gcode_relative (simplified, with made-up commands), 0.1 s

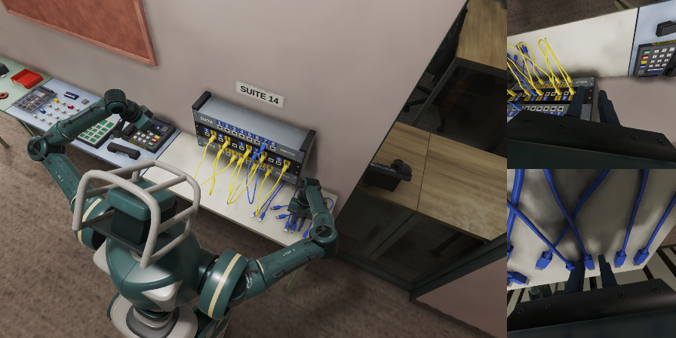R 452 -315 776, -48 -2 -88, 5 -100 0, 26. L 411 287 1110, 40 -17 -90, 39 92 0, 26. Base. Camera -128 -345 1929, 54 23 -81, 44 -90 4

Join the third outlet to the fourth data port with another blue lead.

T1 G91 G1 X-0.1 Y0.1 Z-0.4 A0.0 B0.0 C0.0 S0.0
